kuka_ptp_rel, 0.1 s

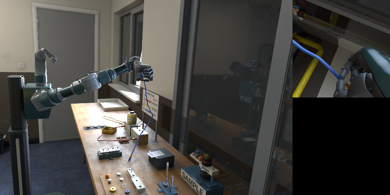R joints 118 31 -98 45 24 -107 -4, 605 -474 502, -55 -75 -36, 81 -59 -1, 0, tips 18 37 107, 19 53 108, 7 45 63, -10 43 56, -22 42 51. Torso joints 633. Base. Camera 141 -1569 653, 40 90 -20, 92 -39 5

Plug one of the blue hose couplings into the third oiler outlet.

PTP_REL {A1 2.94, A2 1.29, A3 0.32, A4 4.55, A5 0.95, A6 1.11, A7 -3.95}
SET_torso({t1 -2.0})
